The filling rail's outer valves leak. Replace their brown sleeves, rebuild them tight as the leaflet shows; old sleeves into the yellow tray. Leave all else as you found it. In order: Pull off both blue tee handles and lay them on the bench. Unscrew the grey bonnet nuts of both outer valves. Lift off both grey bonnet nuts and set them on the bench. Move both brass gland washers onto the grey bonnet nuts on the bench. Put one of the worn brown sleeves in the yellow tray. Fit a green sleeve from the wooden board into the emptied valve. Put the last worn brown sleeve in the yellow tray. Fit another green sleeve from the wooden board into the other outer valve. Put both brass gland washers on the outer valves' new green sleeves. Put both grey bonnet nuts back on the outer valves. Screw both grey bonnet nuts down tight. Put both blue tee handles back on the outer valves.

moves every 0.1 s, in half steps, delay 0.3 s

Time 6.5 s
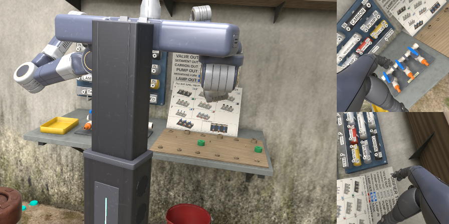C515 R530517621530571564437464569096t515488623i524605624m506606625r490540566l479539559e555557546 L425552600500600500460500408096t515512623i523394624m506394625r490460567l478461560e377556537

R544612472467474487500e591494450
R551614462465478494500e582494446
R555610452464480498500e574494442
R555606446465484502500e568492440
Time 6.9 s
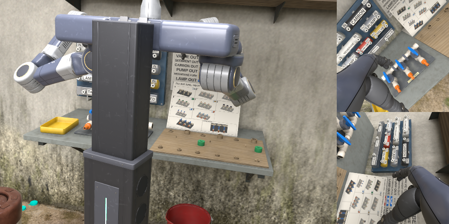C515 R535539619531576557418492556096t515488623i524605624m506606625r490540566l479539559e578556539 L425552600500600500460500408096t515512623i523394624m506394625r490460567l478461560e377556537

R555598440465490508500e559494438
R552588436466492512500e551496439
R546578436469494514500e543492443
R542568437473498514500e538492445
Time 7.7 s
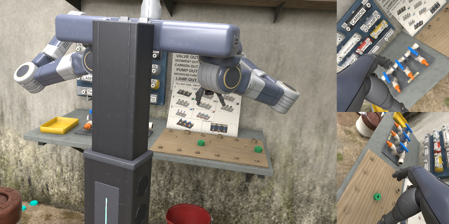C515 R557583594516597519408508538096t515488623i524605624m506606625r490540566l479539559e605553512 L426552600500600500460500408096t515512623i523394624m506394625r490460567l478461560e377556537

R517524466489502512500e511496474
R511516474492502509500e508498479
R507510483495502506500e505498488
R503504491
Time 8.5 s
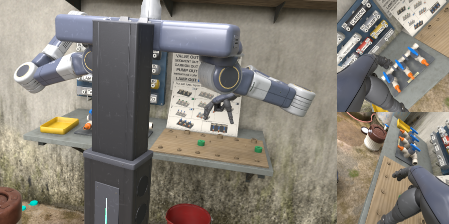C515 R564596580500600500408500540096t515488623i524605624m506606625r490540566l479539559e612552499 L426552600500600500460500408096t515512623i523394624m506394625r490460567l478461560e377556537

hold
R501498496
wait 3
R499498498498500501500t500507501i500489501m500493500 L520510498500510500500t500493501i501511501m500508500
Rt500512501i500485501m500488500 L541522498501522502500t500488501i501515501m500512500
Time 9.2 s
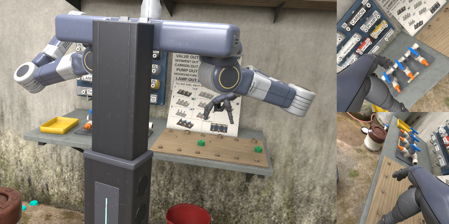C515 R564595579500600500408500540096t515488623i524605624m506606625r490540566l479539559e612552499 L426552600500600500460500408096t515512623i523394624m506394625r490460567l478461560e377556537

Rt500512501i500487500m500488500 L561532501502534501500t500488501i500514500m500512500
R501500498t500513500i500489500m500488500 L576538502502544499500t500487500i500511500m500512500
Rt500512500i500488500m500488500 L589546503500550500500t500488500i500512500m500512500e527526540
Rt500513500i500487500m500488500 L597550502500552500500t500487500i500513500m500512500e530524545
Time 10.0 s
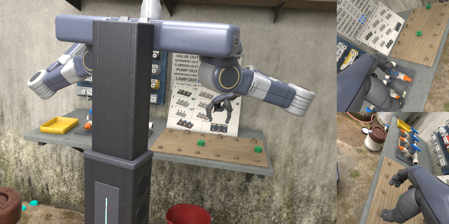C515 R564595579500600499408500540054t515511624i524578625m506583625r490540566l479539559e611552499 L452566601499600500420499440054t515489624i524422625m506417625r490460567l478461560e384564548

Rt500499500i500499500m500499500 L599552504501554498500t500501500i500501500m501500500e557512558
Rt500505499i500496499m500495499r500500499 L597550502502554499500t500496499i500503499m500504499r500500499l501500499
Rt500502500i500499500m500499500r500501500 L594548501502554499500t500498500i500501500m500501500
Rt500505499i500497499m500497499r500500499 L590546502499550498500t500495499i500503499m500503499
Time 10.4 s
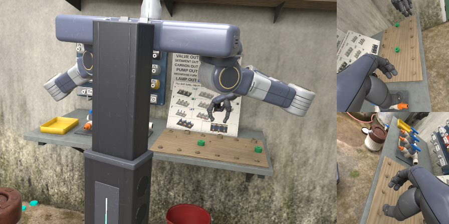C515 R564596579500600499408500540039t515520624i524573625m506574625r490540566l479539559e612552499 L475578603499600500402499479039t515480624i524427625m506426625r490460567l478461560e395568560

Rt500499500i500501500m500501500r500500501 L580542501499544498500t500501500i500499500m500499500
R499498498500502500500 L567536501502538499500t500501500
Ri500502501 L554528500502530499500i500498501m500499501e549490531
L540520501502522499500
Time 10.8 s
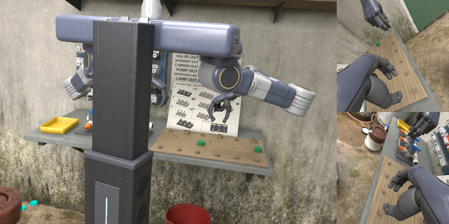C515 R564595579500600499408500540033t515523624i524570625m506571625r490540566l479539559e612552499 L495590604500600499402500519033t515477624i524429625m506429625r490460566l479461559e410569573

L520510498500512500500
Rr500500499 L505502496499504498500
L498498499
hold
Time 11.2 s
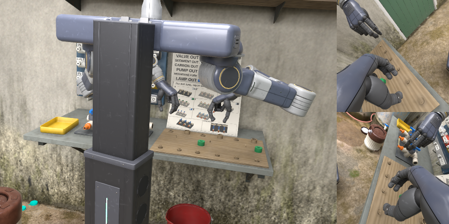C515 R564595579500600499409500541036t515521624i524572626m506572625r490540567l479539559e612552499 L507596604499600500408499540036t515479624i524427625m506428626r490460566l479461559e421567580

hold
hold
hold
L499498496
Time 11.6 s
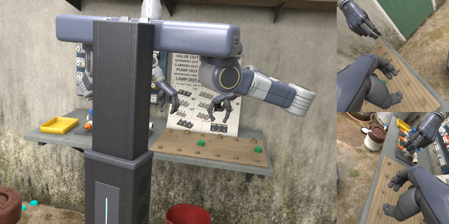C515 R564595579500600499409500541036t515521624i524572626m506572625r490540566l479539559e612552499 L507596604500600500408500540036t515479624i524427626m506428626r490460566l479461559e422568580

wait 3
B501502501
B503509503
B506518506
B510528509
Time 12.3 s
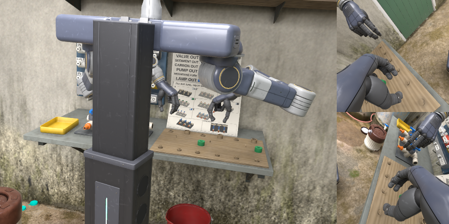C515 R564595579500600499409500541036t515521624i524572626m506572625r490540566l479539559e612552499 L507595604500600500408500540036t515479624i524427626m506428626r490460566l479461559e421568580

B513536512
B515544514
B517550516
B519555518
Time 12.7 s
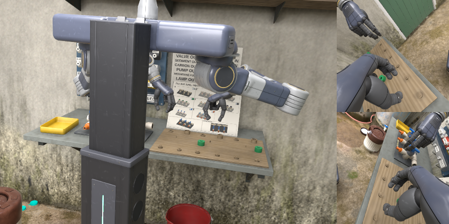C515 R557595585499600500408499539036t515521624i524572626m506572625r490540566l479539559e605552507 L500595609500600500408500539036t515479624i524427626m506428626r490460566l479461559e414568585

B520559520
B521562521
B522563521
B521562520
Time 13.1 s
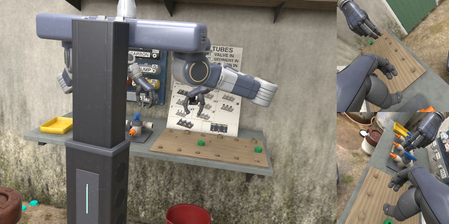C515 R534595605500600499406500534036t515521624i524572626m506572625r490540566l479539559e587552528 L475595626500600500406500534036t515479624i524427626m506428626r490460566l479461559e392568596

B520559519
B519556519
B518551517
B516545515
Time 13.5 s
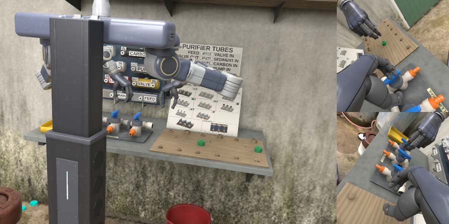C515 R504595628500600499404500528036t515521624i524572626m506572625r490540566l479539559e561552554 L443596645500600500404500528036t515479624i524427626m506428626r490460566l479461559e362568610

B513538513
B510530510
B507520507
B504511504
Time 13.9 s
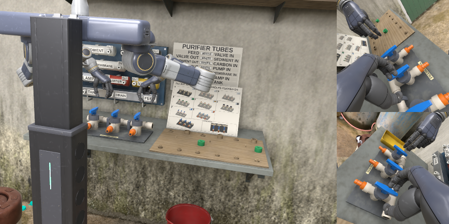C515 R477595645500600499403500523036t515521624i524572626m506572625r490540566l479539559e539552574 L416596659500600500403500523036t515479624i524427626m506428626r490460566l479461559e337568619

hold
hold
hold
hold
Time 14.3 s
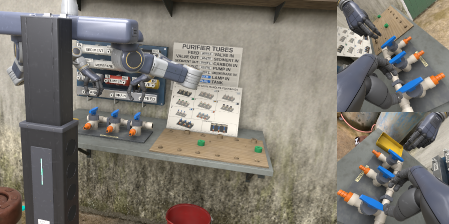C515 R465595652500600499402500521036t515521624i524572626m506572625r490540566l479539559e529552582 L404596664500600500402501520036t515479624i524427626m506428626r490460566l479461559e326568623

hold
R498518499 L498520499
R501540498502500499500 L503540497
R505558496502498499500 L507556494500498500500
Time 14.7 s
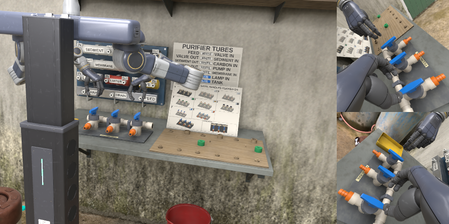C515 R467595651500600499402500521036t515521624i524572626m506572625r490540566l479539559e529552583 L405595664500600500402500520036t515479624i524427626m506428626r490460566l479461559e326568623

R505568496e492530494 L507566494
R503564497e493524496 L503564497500498500500
R501552498 L499554498
R499540498 L499540498
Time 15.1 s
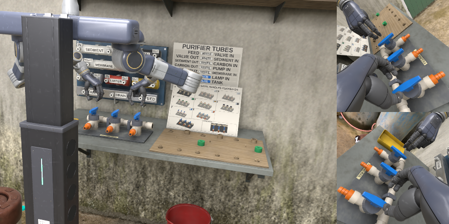C515 R467603651500600500402500520036t515521624i524572626m506572625r490540566l479539559e528557581 L405604663500600500402500520036t515479624i524427626m506428626r490460566l479461559e327572621

R499528496 L499528498
R499514498 L499514498
hold
hold
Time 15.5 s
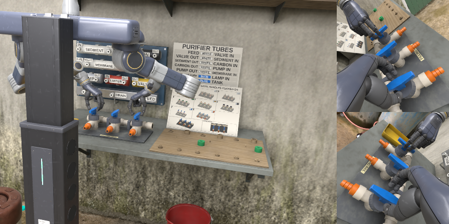C515 R467616651500600500402500520036t515521624i524572626m506572625r490540566l479539559e527562580 L406616663500600500402500519036t515479624i524427626m506428626r490460566l479461559e329577617

hold
Rt500504501i500494500m500496501 Lt500496501i500506500m500506500
hold
Rt500504500i500494500m500495500 Lt500495500i500506500m500506500
Rt500506500i500494500m500494500 Lt500494500i500506500m500506500
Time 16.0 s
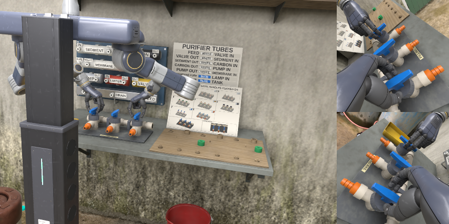C515 R467618651500600500402500520036t515521624i524572626m506572625r490540566l479539559e526563580 L406618663500600500402500519036t515479624i524428626m506428626r490460566l479461559e329578617

Rt500506500i500494500m500494500 Lt500494500i500506500m500506500
Ri500494500m500495500 Lt500495500i500506500m500506500
Rt500505500i500494500m500494500 Lt500495500m500501500
Rt500500499i500498500m500494500 Lt500498499i500502499m500502499
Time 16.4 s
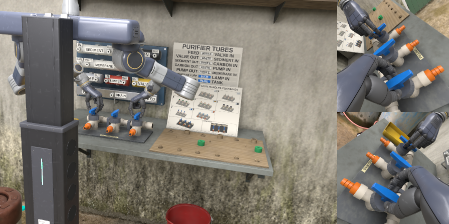C515 R467618651500600500402500520023t515527625i524564626m506566626r490540566l479539559e526563580 L406618663500600500402500519022t515473625i524436626m506436626r490460566l479461559e329578617

Ri500499499m500494499 Lt501484495i499508497m500508496r500500499l500500499
Rt501517495i498491497m500494497r500501499l500501499 Lt503471488i497515494m499515493r500500497l500500498
Rt503533488i497485494m500489493r500500497l501501498 Lt505462482i496521492m499520490l501500497
Rt505542480i496480491m499484490l501501497 Lt504464482r500500497
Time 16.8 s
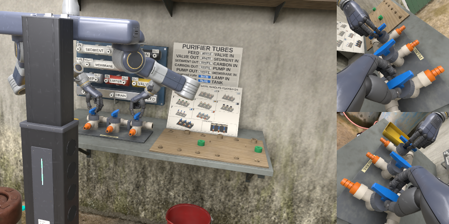C515 R467618651500600500402500520017t515528625i524560626m506560626r490540566l479539559e526563580 L406618663500600500402500519017t515470625i524438626m506438626r490460566l479461559e329578617

Rt505540481i497479491r500500497 Lr500500497l501499498
Rr500500497l500500498 Ll500500498
R499490498i497479491m499483491r500500497l500500498 L497490497r500500497l500500498
R499478496i492482492r500500497l500500498 L497478497e494486508
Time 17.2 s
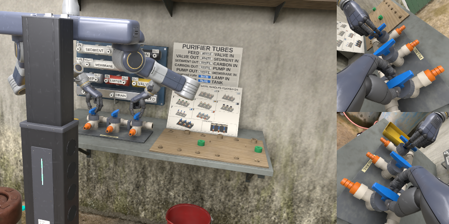C515 R467618651500600500402500520013t515531624i522560626m506560625r490540563l479540557e526563580 L406618663500600500402500519013t515467624i523439626m509439625r490460562l479461556e329578617

R496460493 L500462492t505464482i497520491m496520489r500499497l500499498
R492448486t509539481m500482490r500501497l500501498 L501452483
R481458464e514482490 L504458459
R465476438e517492474 L510474428i497518492m494520490r500499498l500499498
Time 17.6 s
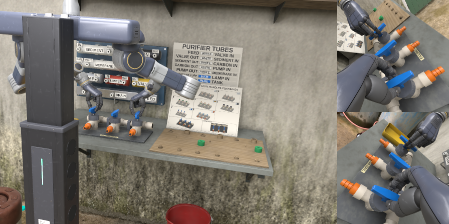C515 R467615651500600500402500520013t512531624i523558625m505560625r490540560l479540554e527562580 L406615663500600500402500519013t515467624i523439626m510439626r490460559l479461554e328577617

R451492414i498480491r500501498l500501498e516504462 L516490401
R443500400e513512459 L518498386
R446520403e507520460 L515520391t506463482r499499499
R453552420i492483492m494481490r499502499e497532463 L512552409
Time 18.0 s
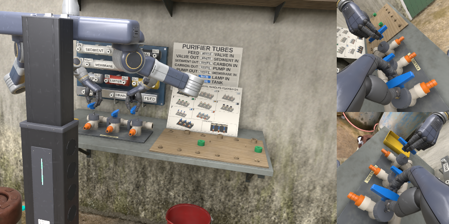C515 R461608641500600500402500520013t514531624i523558625m510560625r490541558l478541553e530559577 L408608652500600500402500519013t515468624i524440625m510439625r490459557l478459552e325577615

R466574443e491538469 L511574434
R480584468t511539481e487540477 L507584462
R492582486e485536484 L503582482t506463482m495521489r500499500
R498574494i498479491m500483492 L500574492500502500500
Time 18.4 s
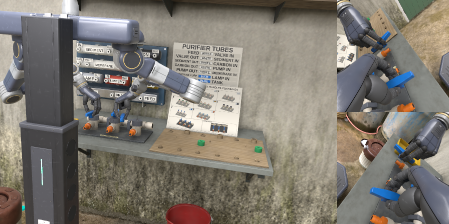C515 R450615622500600500402500520013t513531624i525557625m508561625r490542556l478542551e532563567 L411615629500600500402500519013t515468624i524440625m510439625r490458556l478459551e323586602

R501564498t504539481i498477490m500486493 L499564496
R499552498 L498552499i497520492m503514493
R499538498 L498538499m505511495
R499526498 L499526498e499500498
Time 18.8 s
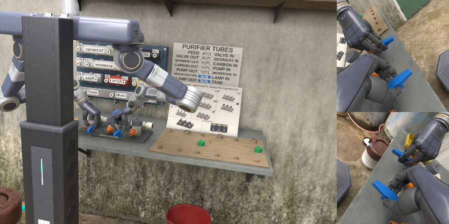C515 R449633619500600500402500520013t520531625i526559626m507558624r490543556l478542551e528572563 L412633626500600500402500520013t518468624i523439625m501442624r490457556l478459551e324592592

R499516498t501538481 L499516498t501463482i498521491m502514493
Lt500464482m500516491
L499500498
Rt499538481
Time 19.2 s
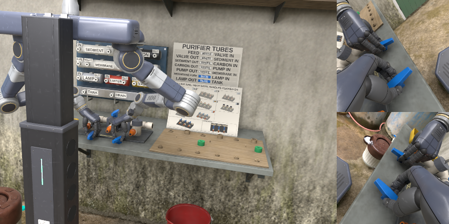C515 R449641619500600500402500520012t520532624i519561626m506557624r490543556l478542551e526576561 L412641626500600500402500520013t519467624i523438626m505441625r490457556l478459551e325594589

hold
Rt498520493i501486495m500493497 Lt500480493i498510497m501509496
Rt501500500i500499500m500499500 L499500498500502500500t501500500i500500501m500501500
R499498498500502500500t501499500i499502500m500501500 Lt500502500i500498500m500499500
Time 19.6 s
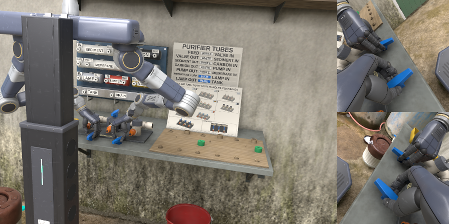C515 R449642619500600500402500520012t520532624i519561626m506557624r490543556l478542551e526576561 L412642626500600500402500520013t518468624i525439626m504440625r490457556l478459551e325593589

R499500498500504500500t501498500i499503500m500503500 L499498498500502500500t500502500i500497500m499498500
R499500498500504500500t500498499i499504499m500504499 L499500498500504500500t500503499i500496499m500496499
Rt498494500i500507500m500509500r500499502l500499501 L499500498500504500500t499507500i500493500m500492500r500501502l500501501
R499498498500504500500t497487500i501515500m500516501r501497503l500500503 Lt498514500i499486500m501485500r500503503l501503503
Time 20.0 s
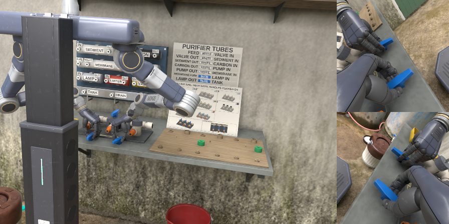C515 R449642619500600500402500521017t520529625i519562626m506558625r490543556l478542551e526576561 L412642626500600500402500521017t518470625i525437626m505439626r490457556l478459551e325593589

Rt496480500i503521500m500521501r500499505l500499503 L498498499500502500500t498520500i499480500m501479500r500502506l501502505
R499486498m500519501r500499503l501498506 L498488499500504500500t498516500m501483500
R499464498t498490500i503509500r500501505 L500470500r500500503
R500438500502512499500r500499505l500500503 L500448500502502499500r500500502l500499503
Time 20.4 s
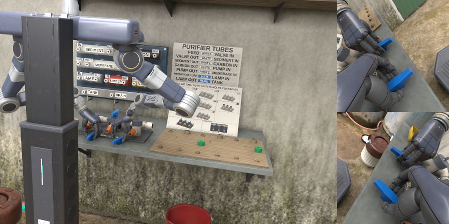C515 R449642619500600500403500524037t518520625i519574626m506571625r490541558l478541553e526576561 L412642626500600500403500523038t517480624i525426626m505427626r490459558l479461553e325593590

R503416503500530500500t499499500i502500500r500499505l500500502e520474490 L500428500500508500500r500500502
R510408514500550500500 L497416511500518500500r500500502l500500503
R516418526500568500500 L493410531500530500500r500500502
R522438537500578500500l501500501 L489424555500542500500r500500502
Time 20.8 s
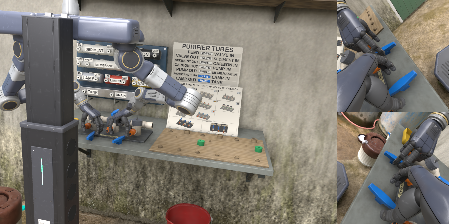C515 R449631620500600500405500531065t516507625i523587626m506586626r490541564l478540558e528574560 L412633626500600500403500526064t515493624i524414626m506414626r490460563l479461557e325592593

R527460548500580500500 L489452581500552500500
R530480552500582500500 L486476598500560500500
R530492552500582500500 L485492603500564500500e562426596
R530498550500580500500 L486506594500564500500
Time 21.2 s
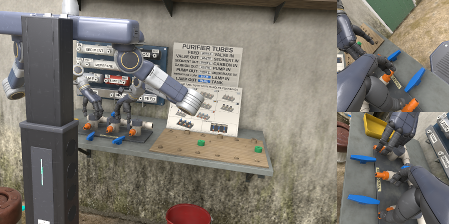C515 R453615627500600500433500574064t515507625i524586626m506586626r490540566l478539559e529573556 L410616636500600501414500550064t515493624i524414626m506414626r490460565l478461559e325583609

R526502546500580500500 L488520579500562500500
R525504543500582500500 L491534553502558499500
R525506541499582498500e448524562 L495546525502558501500
R522512537499580498500e451512567 L497546505502552501500
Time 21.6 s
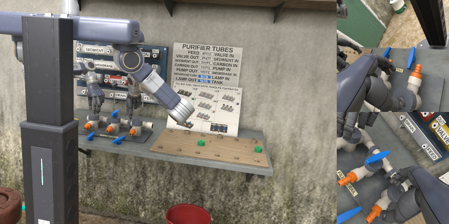C515 R460613639500600500489500599064t515507625i524586626m506586626r490540566l479539560e520583560 L407615658501600499448501585064t515493624i524414626m506414626r490460566l478461559e339567629

R519520534499580498500e449508566 L498536499502542501500
R514530525499578498500e446508558 L497522497502528501500
R506542513499576498500e445510546
R501546504500568500500e450510534 L498500499500502500500
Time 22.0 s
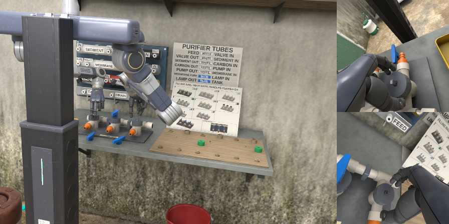C515 R466615648499600500550500587064t515507625i524586626m506586626r490540566l479539560e509589572 L407625663501600500486501599064t515493624i524414626m506414626r490460566l478461559e355563636

R498540499502552499500e461506522
R499526498501532498500
R499510498500514500500 L501500496
hold
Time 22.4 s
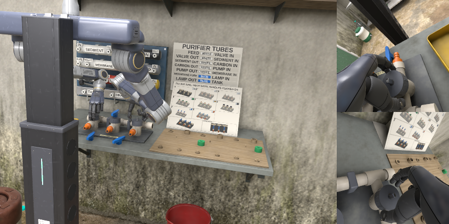C515 R468624651500600500588500548064t515507625i524586626m506586626r490540566l479539560e497592582 L406627663500600500495500600064t515493624i524414626m506414626r490460566l478461559e358562637

hold
hold
Rt500505500i500496500m501495500 Lt500495500i500504500m501505500
hold
Ri500496500m500495500 Lt500495500i500504500m500505500
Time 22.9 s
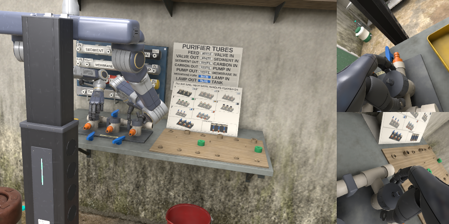C515 R467626651500600500592500538064t515507625i524586626m506586626r490540566l479539560e493592583 L406627663500600500495500600064t515493624i524414626m506414626r490460566l478461559e358562637

R501500498t499504500i500495500m500494500 Lt500496500i500505500m500506500
Rt499504500i500495500m500499500 Lt500496500i500505500
Rt500499500i500495500 Lt500501500i500505500m500501500
Rt500505500i500498500m500496499 Lt500493500i499503500m500504499
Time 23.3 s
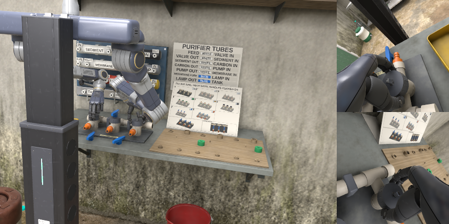C515 R467626651500600500592500539055t516511625i524582626m506582626r490540566l479539560e493592583 L406627663500600500495500600055t515488624i524418626m506419626r490460566l478461559e358562637

Rt501519497i499491499m500488497r500500497l500500498 Lt501480497i499508499m500510497r500500498l500500498
Rt502532493i498485497m499483495 Lt502467492i498515497m499516495r500500497l501500497
Rt502534492i498483497m499482495r500500497l501500497 Lt503465491i498517497m499517495
R499498498500474500500t502535491i498481497m499480495r500500497 L499498498500474500500t503465491i498519497m499519495r500500497l501499497
R499498496500428500500r500500497l501501498e548504452 L499498496500428500500m500519495r500500497e442524482
R499498496500398500500i499482496m501482495r500500497l500500498 L501498496502398499500t506466491l500500498
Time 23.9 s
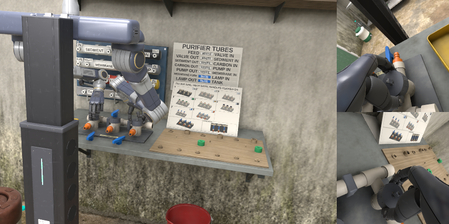C515 R468627651500600500592500539050t515514624i524579626m506580625r490540564l479539558e494592583 L406627663500600500495500600050t515486624i524420626m506421625r490460564l478461558e358562637

R497498497500388500500t496535490r500500497l500500498e575488423 L501498498502388499500t509465491i498517497r500500497l500500498
R496498495500386500500e582468433 L501500498500386500500
R498498492500386500500r500501497l500501498 L499500498499388498500r500499497l500499498
R500498494500394500500e582430475 L499500496499394498500e437548423
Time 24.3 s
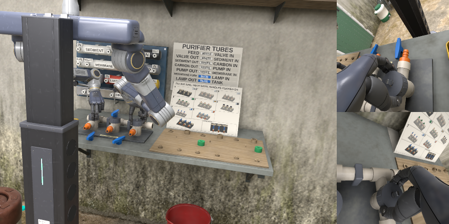C515 R468627651500600500565500576049t520514625i523579626m504578625r490540561l479540555e502593574 L406627663500600500451499587049t511486624i524422626m507421625r490460561l479460555e346568632

R502500493501406502500 L499500496500404500500
R502500493499412502500t502533491m500479494r500501498l500501498 L499500496500412500500r500499499l500499498
R505500494498418501500 L501500496500418500500
R505498496498422501500 L501500496500422500500
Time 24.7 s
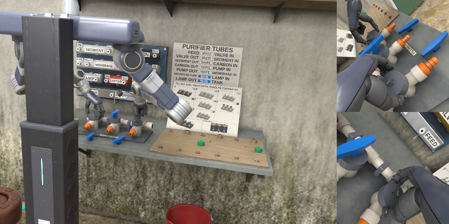C515 R467627650501600500486500599049t514516624i524579625m506580626r490540558l478541553e520582563 L406627663500600500402500521049t515486625i525421626m506422625r490459558l478459553e329579616

R505498496498422501500t504532491i498480496r499502499 L501498496500422500500r499499499
R505498496500418500500 L501500496500418500500
R505498496500414500500 L501500496500414500500
R505498496498406499500 L503498495500408500500
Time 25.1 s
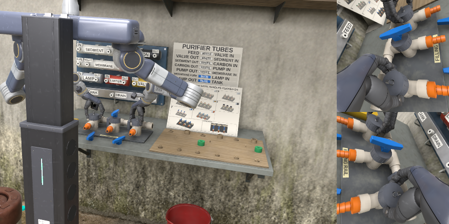C515 R468627650500600500429500571049t513516624i524579625m506581626r490541556l478541551e529567568 L406627663500600500409500458049t515486625i525421626m506422625r490458557l478458551e326588602

R505498496498394499500e454476597 L503500497501398502500e570532491
R506498498498388499500 L503500497501390502500
R504498499498388499500t505533491e427464605 L501500498501388502500e569500550
R504498499498388499500 L501500498501388502500
